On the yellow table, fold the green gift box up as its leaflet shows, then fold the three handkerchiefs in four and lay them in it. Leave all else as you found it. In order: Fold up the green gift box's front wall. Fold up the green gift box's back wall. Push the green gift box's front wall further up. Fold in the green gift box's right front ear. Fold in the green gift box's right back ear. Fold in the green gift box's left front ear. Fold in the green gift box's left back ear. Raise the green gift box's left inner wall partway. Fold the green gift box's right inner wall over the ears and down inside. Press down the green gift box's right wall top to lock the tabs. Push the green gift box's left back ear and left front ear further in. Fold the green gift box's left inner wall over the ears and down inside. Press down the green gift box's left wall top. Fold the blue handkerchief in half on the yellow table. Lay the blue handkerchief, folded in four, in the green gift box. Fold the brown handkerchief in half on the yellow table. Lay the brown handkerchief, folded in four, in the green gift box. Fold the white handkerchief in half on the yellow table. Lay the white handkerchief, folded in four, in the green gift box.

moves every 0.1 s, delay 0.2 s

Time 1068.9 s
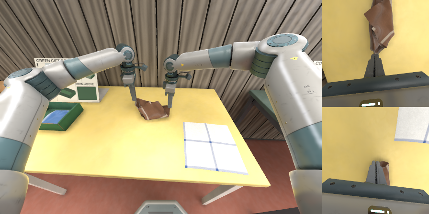C541 R515611377500600500482500402002e585524331 L460602382500600500506500400002e395546329 E500541

R506468505500496500500 L504475504501502500500
R506468506500497500500 L504474505
R506468507500497499500 L504474505
R507468508500497499500 L504474506500501500500
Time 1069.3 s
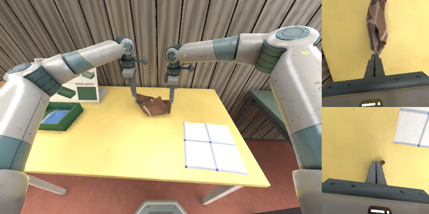C541 R517601378500600500488500401002e586520330 L461595384500600500505500400002e398542329 E500541

R507468508500497499500 L504474506
R507468509500497500500 L504474506500501500500e512480501
R507468510500497500500 L504474506500501500500e513475500
R508469510500497500500 L503474506e513476500
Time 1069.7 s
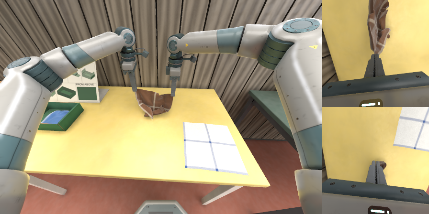C541 R519591381501600499491500400002e585516328 L462587386500600500504500400002e401537330 E500541

R508470511500497500500 L504475507500501500500e515481501
R508471511500497500500 L503476507501501500500
R507472512500497500500 L503477507501501500500
R507473512501497500500 L503478506
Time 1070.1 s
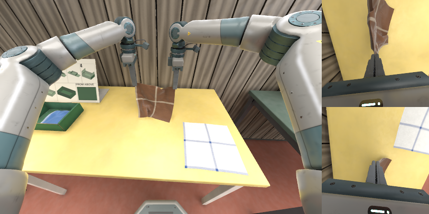C541 R521582385501600499494499400002e584513328 L463579388500600500503500400002e405530330 E500541

R507474511501497500500 L503478506500501500500e516485501
R507476511 L503480506500501500500e516482500
R507477511500498500500 L503481506e516481499
R507479511500498500500 L503482506
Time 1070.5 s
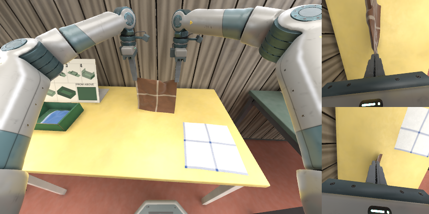C541 R524573389500600500497500400002e582511327 L464572391500600500502500400002e409525330 E500541

R506481509 L502483505
R505483508500498500500 L501486504500501500500
R503488505 L501490502
R502493502
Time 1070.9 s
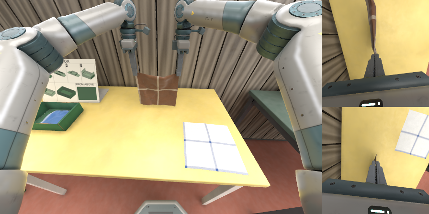C541 R526567393500600499499499400002e578509327 L465566393500600500501500400002e412520330 E500541

L500497500
hold
hold
hold
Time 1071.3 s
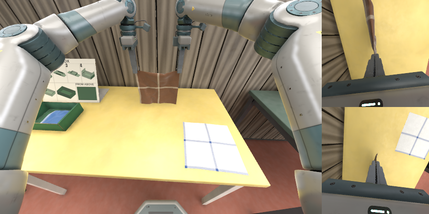C541 R526564394500600499501499400002e577509327 L465564394500600500500500400002e413520330 E500541

hold
hold
hold
hold
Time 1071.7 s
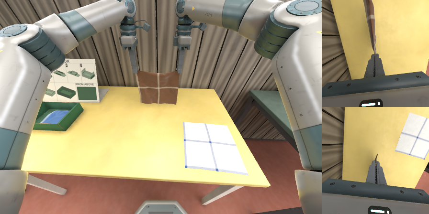C541 R526564394500600499501499400002e578509327 L465564394500600500500500400002e413520330 E500541

hold
hold
hold
hold
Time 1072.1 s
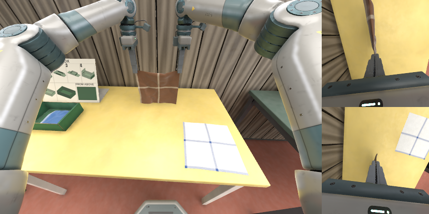C541 R526564394500600499501499400002e578509327 L465564394500600500500500400002e413520330 E500541

hold
hold
R501499505501500500500 L499500504
R502500510 L498500509
R503502514 L498502513
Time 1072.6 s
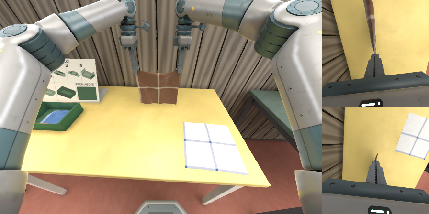C541 R526564394500600499500499400002e577509327 L465564394500600500500500400002e414520330 E500541

R503504514 L498504514
R502507511501500500500 L498507511
R501510508 L498510508
R500515505 L499515504
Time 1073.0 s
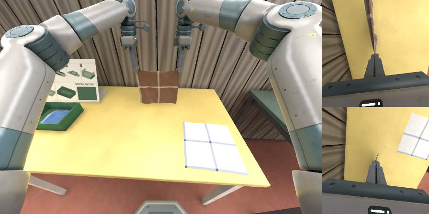C541 R527565399500600500500500400002e574511329 L464565398500600500500500400002e417521331 E500541

R500518502 L500518502
R500519497 L500520497
R501518493 L500518492
R501517486 L500517486
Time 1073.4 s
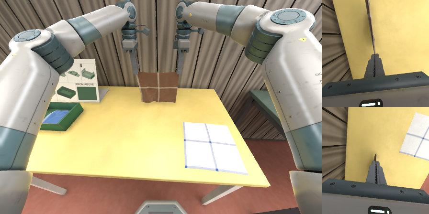C541 R527570401500600500500500400002e575514330 L464571400500600500500500400002e417524332 E500541

R501516481e517502498 L500515481e483507498
R501516477e519500497 L500515477
R501516475 L500515475
R501516475 L501516475
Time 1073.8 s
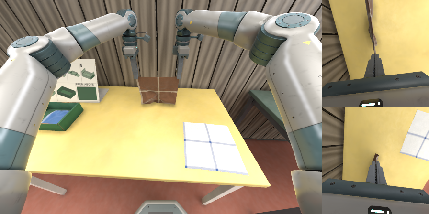C541 R527576397500600501500501400002e581514329 L464576396500600500501500400002e410527331 E500541

R500516477 L501517477
R501516478 L500517478
R500517479 L500517479
R501517479 L500517479
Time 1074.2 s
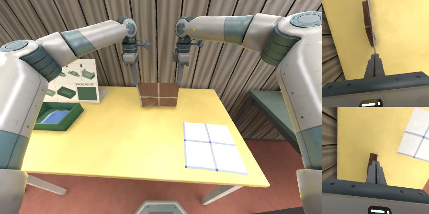C541 R527582389500600501500501400002e587515327 L464582389500600501500501400002e403530329 E500541

R500517479 L500517479
R501517479 L500516479
R501516479 L500516479
R501515479 L501515480
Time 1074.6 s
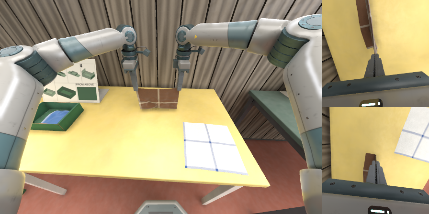C541 R527588383500600501500501400002e592516326 L464588382500600501500501400002e398533328 E500541

R500515480 L500515480
R500514481 L500514480
R500514481 L500513481e492505497
R501512482 L500512482
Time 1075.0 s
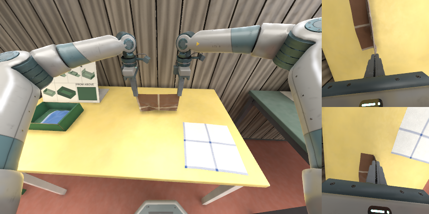C541 R527593377500600501500501400002e596517326 L464593376500600501500501400002e394536327 E500541

R501511482e505502499 L500511482
R501510483 L500511483
R500510484 L500510484
R500509485 L500509486
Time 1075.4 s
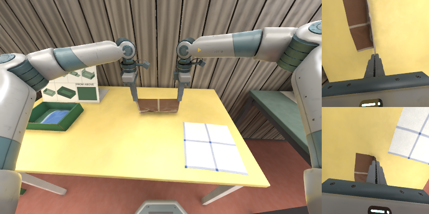C541 R527597371500600501500501400002e598518325 L464597371500600501500501400002e392537326 E500541

R500508487 L500507487
R501505491 L500505491
hold
hold
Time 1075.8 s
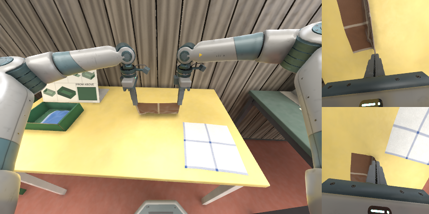C541 R527601367500600501500501400002e600518324 L464601367500600500501500400002e390538325 E500541

hold
hold
R499503502502500500500 L500503502502500501500
R498507506503500500500 L499507506503500501500
R497510509505499500500 L499510509505500501500
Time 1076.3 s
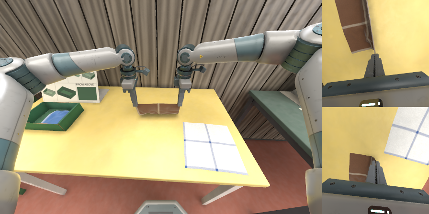C541 R527601367500600501500501400002e600518324 L464601366500600501500501400002e390539325 E500541

R498511511506499500500 L499511511506500500500
R499511512508500500500 L500511512508500500500
R500511512509500500500 L500511512509500500500
R500511512510500500500 L500511513510500500500
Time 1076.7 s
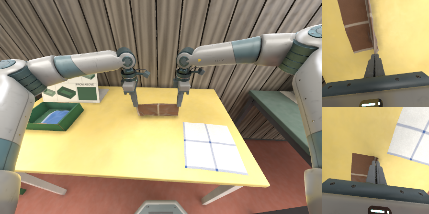C541 R527605370500600507501507400002e600520325 L464605370500600507501507400002e389540325 E500541

R500511513511500500500 L500511513511500500500
R500511514511500500500 L500511514512500500500
R500511514511500500500e499502501 L500511514512500500500
R500511515512500500500 L500511515512500500500
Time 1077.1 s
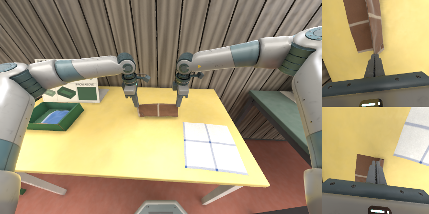C541 R527609375500598518501518402002e600521325 L464609374499598518501518402002e388543325 E500541

R500511515512500500500 L500511515512500500500
R500512515512500500500 L500512516512500500500
R500512515512500501500 L500511516512500500500e499507500
R500512515512500501500 L501511516512500500500
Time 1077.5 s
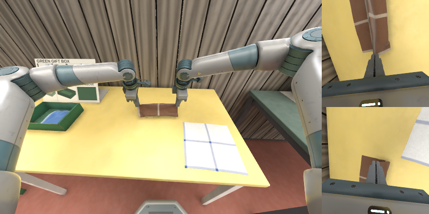C541 R527613380501595531501531405002e600521326 L464613379499595531501531405002e387545324 E500541

R499510516512500501500 L500510516512500500500
R500510517512500500500 L500510516512500500500
R499510518512500500500 L500510517511500500500
R500510517511500500500 L500510517511500500500
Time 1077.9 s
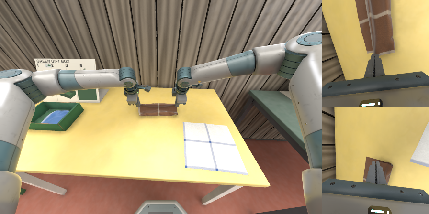C541 R527617385500590543501543410002e600524327 L464617385499590543501543410002e386548324 E500541

R500510515510500500500 L500510515510500500500
R500510512510500500500 L500511512510500500500
R500512508509500500500e496512505 L500512508509500500500
R500512503 L500511503
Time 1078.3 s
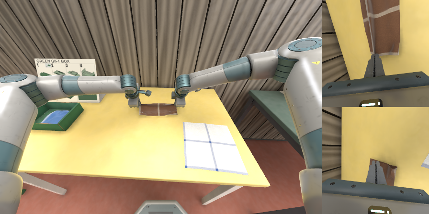C541 R527620391500585553500553415002e599528328 L464620390499585553501553415002e386552324 E500541

R500510499 L500510499
R500506497 L500506498
hold
hold
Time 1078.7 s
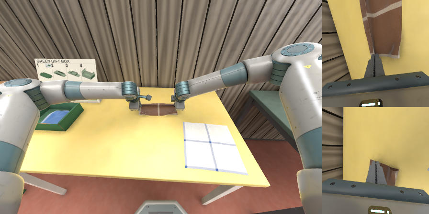C541 R527624392500582557501557418002e599531329 L464624391499582557501557418002e386555324 E500541

hold
hold
R500500499496500500500 L501500499496500500500
R501500500491500500500 L500500499492500500500
R500500500487500500500 L500500499487500500500
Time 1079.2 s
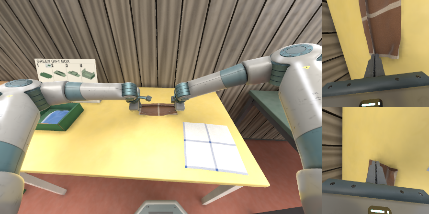C541 R527625391500582557501557418002e599531329 L464625391499583556501556417002e386555324 E500541

R501500500484500500500 L500500499484501499500
R500500500481500501500 L501500500481501499500
R500500500480500501500 L501500500480500499500
R500501500479500501500 L500501499479500500500
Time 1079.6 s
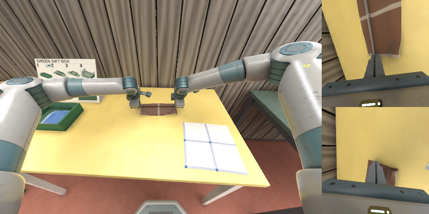C541 R527625392500591542501542409002e597530329 L464625391500591542501542409002e388553326 E500541

R500501499479499500500 L500501499479500500500
R499501499479499500500 L500501499479500500500
R499501498480500500500 L501501499480500500500
R499501498482500500500 L501501498483500500500
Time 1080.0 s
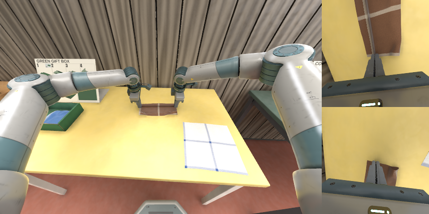C541 R527626392500598520501520402002e593532331 L464626391500598520501520402002e394552329 E500541

R500501498485500500500 L501500498486500500500
R499499498490500500500e485512506 L501499499491500500500e517500507
R500499498495500500500e489505504 L501499499495500500500
hold
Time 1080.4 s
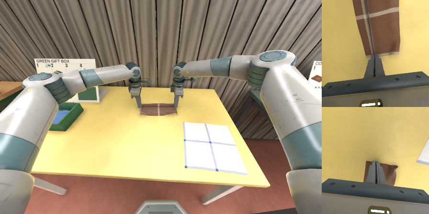C541 R526626391500600502501502400002e587537334 L464626391500600502501502400002e401553332 E500541

hold
hold
L500499499
hold
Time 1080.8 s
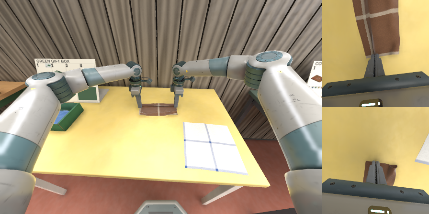C541 R526626391500600500501500400002e586536334 L464626391500600500501500400002e402552332 E500541

R500499499
R500500499 L500500499
hold
R500501499 L500501499
R500501499500500500507 L500501499500500500507
R500501501 L500501500
R500501502500500500508 L500501502500500500509
R500501504 L500500504
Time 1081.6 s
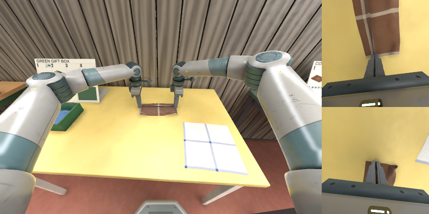C541 R526627392500600500501500400008e586537334 L464627391500600501501501400008e402552332 E500541

R500501505500500500507 L500500505500500500507
R500501505 L500500505
R501501505500500500507 L500500505500500500507
R501501505 L500500505
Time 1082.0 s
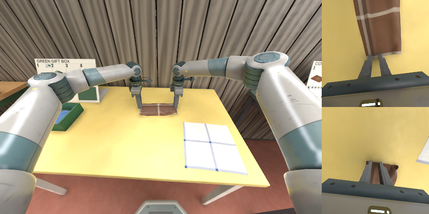C541 R526627393499600500501500400023e585538335 L464627393500600500500500400023e403553333 E500541

R501501504 L499501505
hold
hold
hold
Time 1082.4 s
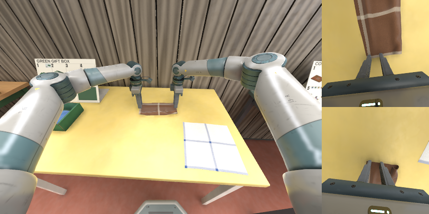C541 R526627395499600500501500400030e584538335 L464627394500600500500500400030e404553333 E500541

hold
R500497500 L500491500
R500492500 L500482500500499500503
R500487500 L500475500500498500500
R501483499501500500503 L501473499500496500504
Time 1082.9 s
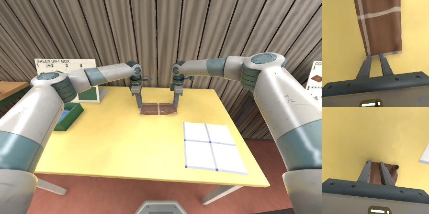C541 R526626395500600500501500400030e584538335 L464625394500600500501500400032e405552333 E500541

R501481498 L502476498500493500500
R501481499 L504478498500490500503
R502481499500500499500 L506481497500487500500
R503481498 L508482497500485501504
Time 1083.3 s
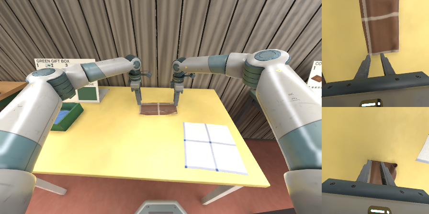C541 R526621395500600501501501400033e585535334 L464617395500600500507500400039e405548333 E500541

R505480498 L510482496500484501500
R509480497 L513482496501483500503e511489503
R513480496 L514484495500482500500e512490503
R515480496 L515488494500482500504e512492503
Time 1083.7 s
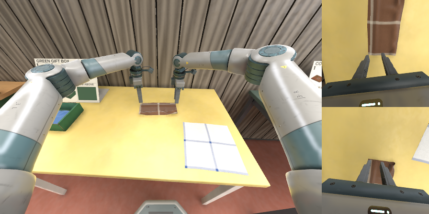C541 R528615395500600501501501400033e586532333 L467612394500600500524500403046e407545333 E500541

R517480495 L516491494500482500500
R520480495500500500503 L515494495500481500500
R521480495 L515496496500481500500
R521481495 L514498496500480500504
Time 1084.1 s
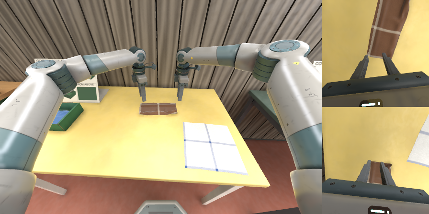C541 R533609394500600501501501400036e590528331 L472609392500600500544500410050e410542334 E500541

R521481495 L514499496500480500500
R520481494 L513499495500480500500
R520482494 L513499495500480500500
R519482494 L513499495500480500504
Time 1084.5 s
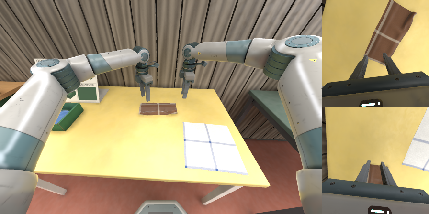C541 R540603392500600501501501400036e596525328 L477608391500600500563500422054e413542335 E500541

R520483495 L514499496500480500500e512497502
R520483494 L514500496500480500500
R520484494 L514500496500480500500
R520484494e511492492 L514500496500481500503
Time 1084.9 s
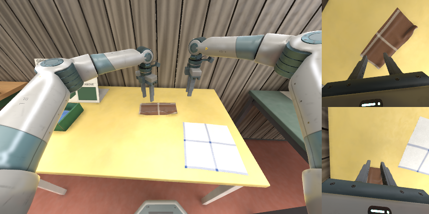C541 R546598391500600501501501400036e601523325 L481608390499600500579500438058e416541335 E500541

R520484494 L513500496501481500500
R520485494 L513500496501481500500
R520486494 L512500496500482499500
R520487494 L512501496500482499503
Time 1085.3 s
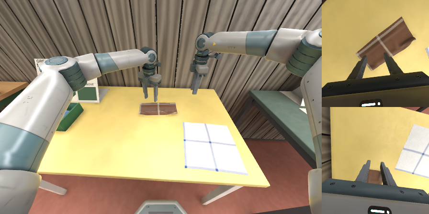C541 R553593389500600501501501400036e606520322 L485609389499600500590501457061e419541336 E500541

R519488494 L511501496500483499500
R518488494 L511501496500484500500
R517489494 L511501497500485500500
R517489494 L511502497500485500503
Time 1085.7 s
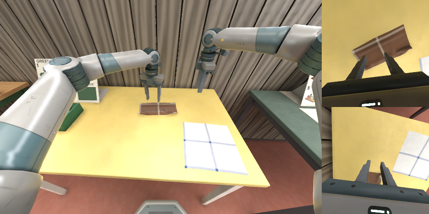C541 R559589388500600501501501400036e610518319 L489609388500600500597500475064e421541337 E500541

R516491494 L510502497500486500500
R516492495 L508502497500487500500
R514492495 L508501497500488500500
R512493496 L507501497500489500500e509498501
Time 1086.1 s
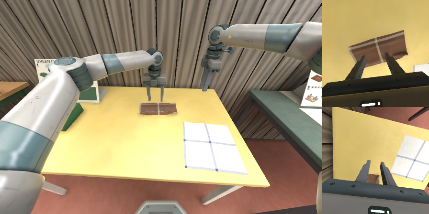C541 R565586386500600501501501400036e614518316 L493610388500600500600500491067e424541337 E500541

R508495497 Le507499501
hold
R501498498 L500500499
hold
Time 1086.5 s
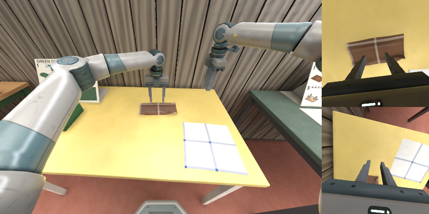C541 R568585385500600501501501400036e616517315 L494611387499600500600501500067e426541337 E500541

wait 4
R498498499
hold
hold
hold
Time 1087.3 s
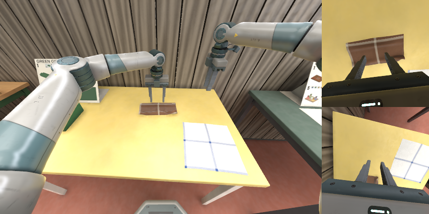C541 R568585385500600500501500400036e616517315 L495611387499600500600501501067e426541337 E500541

hold
L499502498
L499506497
L499511497501499500500
L500514497
